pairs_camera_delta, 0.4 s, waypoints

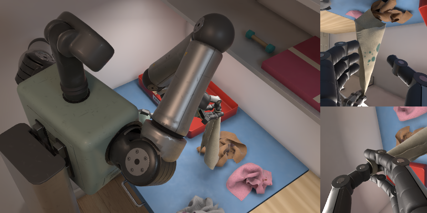R 201 13 1308, 71 25 66, -61 69 39, 0, tips 0 -4 144, 23 -6 144, 0 10 150, -23 -6 143. L 26 94 1493, 90 38 22, 15 -72 68, 47, tips 0 33 145, 23 -32 147, 0 -32 147, -23 -33 147. Base. Camera 1349, 1 -69 -73

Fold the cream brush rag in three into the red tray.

R: position x=+2 y=+4 z=-7 rotation rx=-0.2 ry=+7.4 rz=+7.8 grip=+1 thumb thumb_x=+0 thumb_y=+13 thumb_z=-6 index index_x=+0 index_y=-1 index_z=-1 middle middle_x=+0 middle_y=-17 middle_z=-7 ring ring_x=+0 ring_y=+0 ring_z=+0 | L: position x=+5 y=+18 z=-10 rotation rx=-0.1 ry=-2.2 rz=-4.4 grip=+4 thumb thumb_x=+0 thumb_y=+2 thumb_z=+0 index index_x=+0 index_y=-1 index_z=+0 middle middle_x=+0 middle_y=-1 middle_z=+0 ring ring_x=+0 ring_y=+0 ring_z=+0 | base forward=+0 left=+0 turn_left=+0.0
